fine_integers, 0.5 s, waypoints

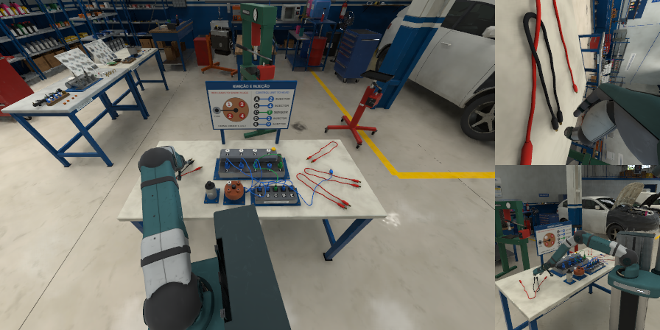R 124 -764 868, -46 -56 -69, 77 -64 1, 13, tips 15 27 124, 15 67 125, 6 43 74. Base. Head -103 45. Camera -78 93 1628, -15 -69 -71, -98 22 0
12448,-76385,86812,23605,11065,-10162,1332,1467,2681,12434,1498,6731,12529,637,4295,7388,0,0,0,-17926,7878

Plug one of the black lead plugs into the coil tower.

10040,-79364,82722,23976,10763,-10243,1334,1476,2614,12439,1481,6714,12523,628,4313,7363,-19,0,-4,-17923,7878
